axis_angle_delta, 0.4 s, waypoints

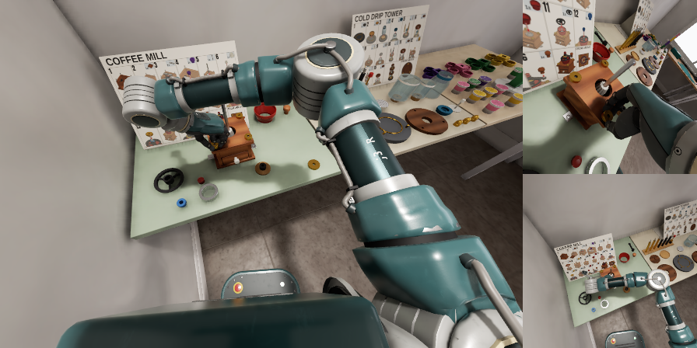R 500 115 119, 0 0 -100, 58 -82 0, 11, tips 6 34 123, 24 60 125, 4 61 124, -10 42 57, -22 41 52. Base. Camera 124 -5 517, 54 -4 -84, -7 -100 0

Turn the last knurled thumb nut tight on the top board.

position: 0.1 0.1 0.1; rotation: 0.95 0.08 -0.31 0.3; gripper: 0.0; thumb: 2.0 3.3 -1.6; index: -0.4 -1.9 -0.8; middle: 0.1 -1.4 -0.7; ring: -0.1 0.1 0.0; little: 0.0 0.0 0.0
base: 0.0 0.0 0.0
